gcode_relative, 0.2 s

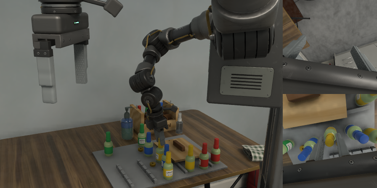R 319 -280 860, -17 -13 -98, -60 80 0, 29. L 368 445 1300, 0 0 -100, 0 100 0, 110. Base. Camera 127 914 1441, 22 -93 -29, -97 -23 0

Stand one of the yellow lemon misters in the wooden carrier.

T1 G91 G1 X0.0 Y0.0 Z0.0 A0.0 B0.0 C0.0 S14.6
